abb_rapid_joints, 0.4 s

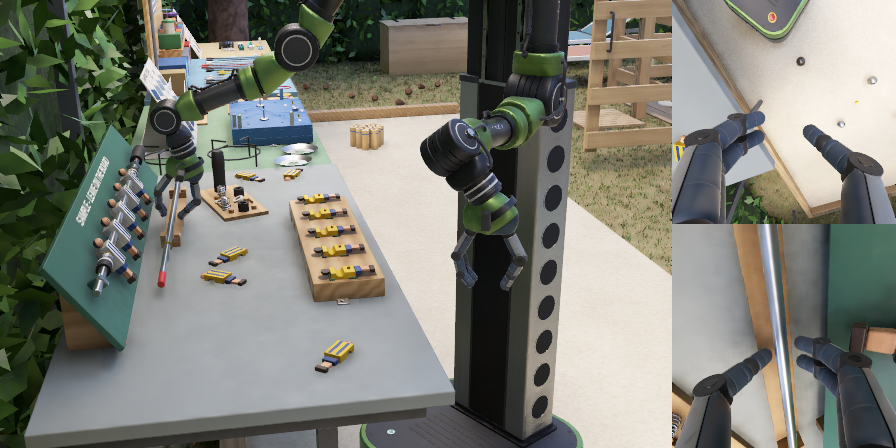R joints 34 28 43 -1 -91 -3, 520 -517 855, 29 -17 -94, 81 -48 34, 25, tips 0 -22 145, 12 20 147, -12 21 147. L joints 16 -5 98 -39 -101 -82, 382 379 934, 0 0 -100, -50 87 0, 41, tips 0 30 146, 12 -29 147, -12 -29 146. Torso joints 810. Base. Camera 1357 1241 1514, -57 -75 -35, -79 61 -3
T_ROB_R: MoveAbsJ [34.0,27.8,43.1,-1.1,-90.9,-3.3], vmax, fine, tool0;
T_ROB_R: g_MoveTo 24.9;
T_ROB_R: Set_thumb [0.0,-21.7,145.4];
T_ROB_R: Set_index [11.5,19.8,146.6];
T_ROB_R: Set_middle [-11.5,20.8,146.5];
T_ROB_L: MoveAbsJ [16.4,-5.0,98.5,-39.4,-101.3,-81.7], vmax, fine, tool0;
T_ROB_L: g_MoveTo 41.3;
T_ROB_L: Set_thumb [0.0,29.7,145.9];
T_ROB_L: Set_index [11.5,-28.8,146.5];
T_ROB_L: Set_middle [-11.5,-28.6,146.4];
Set_torso [810.4];
Set_base [0.0,0.0,0.0];

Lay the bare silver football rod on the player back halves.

T_ROB_R: MoveAbsJ [34.0,27.9,42.9,-1.1,-91.0,-3.2], vmax, fine, tool0;
T_ROB_R: g_MoveTo 9.8;
T_ROB_R: Set_thumb [0.0,-13.6,145.4];
T_ROB_R: Set_index [11.5,11.8,146.7];
T_ROB_R: Set_middle [-11.5,12.8,146.5];
T_ROB_L: g_MoveTo 41.5;
T_ROB_L: Set_thumb [0.0,28.9,145.9];
T_ROB_L: Set_index [11.5,-29.0,146.4];
T_ROB_L: Set_middle [-11.5,-27.9,146.3];
Set_base [-0.1,0.0,0.0];
